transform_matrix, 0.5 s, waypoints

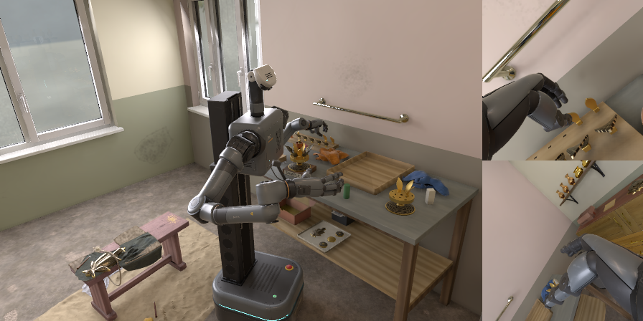R 440 -343 365, 20 98 -6, 98 -20 -2, 96, tips 17 -10 123, 28 100 125, 6 105 125, -18 104 121. L 172 759 106, 25 51 -83, -43 -71 -56, 23, tips 17 -27 124, 25 -67 124, 6 -67 124, -13 -40 67. Base. Camera 692 -1453 933, -42 81 -41, 90 43 -7
right matrix: 0.027 0.980 0.199 0.440 0.057 -0.200 0.978 -0.343 0.998 -0.015 -0.062 0.365; gripper: 0.096; thumb: 0.017 -0.010 0.123; index: 0.028 0.100 0.125; middle: 0.006 0.105 0.125; ring: -0.018 0.104 0.121
left matrix: 0.870 -0.426 0.248 0.172 -0.491 -0.708 0.507 0.759 -0.040 -0.563 -0.825 0.106; gripper: 0.023; thumb: 0.017 -0.027 0.124; index: 0.025 -0.067 0.124; middle: 0.006 -0.067 0.124; ring: -0.013 -0.040 0.067
base: 0.000 0.000 0.000

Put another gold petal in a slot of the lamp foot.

right thumb: 0.017 -0.011 0.122; index: 0.029 0.104 0.124; ring: -0.018 0.105 0.121
left matrix: 0.873 -0.419 0.249 0.170 -0.486 -0.701 0.522 0.770 -0.044 -0.577 -0.816 0.093
